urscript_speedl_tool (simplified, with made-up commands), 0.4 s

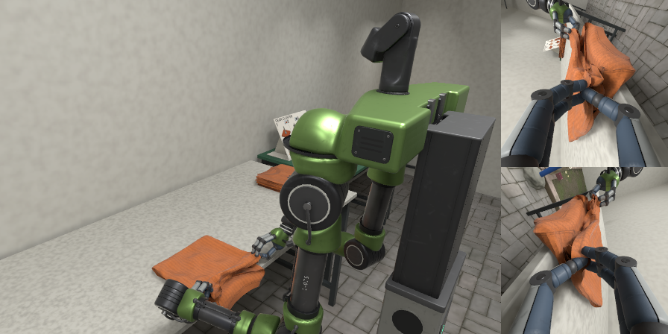R 51 816 1181, -78 28 -56, -31 -95 -5, 0, tips 0 -4 141, 12 4 144, -12 6 144. L -113 816 963, 31 29 91, 4 95 -31, 0, tips 0 4 140, 12 -4 143, -12 -6 144. Base. Camera 1670, 1 36 93, 100 -3 0

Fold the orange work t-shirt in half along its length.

right: speedl(in_tool([0.009, -0.007, 0.001, 0.06, -0.03, -0.07]), a=5)
right: rq_move(255)
right: set_thumb([0.000, 0.000, 0.000])
right: set_index([0.000, 0.000, 0.000])
right: set_middle([0.000, 0.000, 0.000])
left: speedl(in_tool([0.011, 0.008, -0.004, -0.06, -0.03, 0.06]), a=5)
left: rq_move(255)
left: set_thumb([0.000, 0.000, 0.000])
left: set_index([0.000, 0.000, 0.000])
left: set_middle([0.000, 0.000, 0.000])
set_base([0.000, 0.000, 0.000])
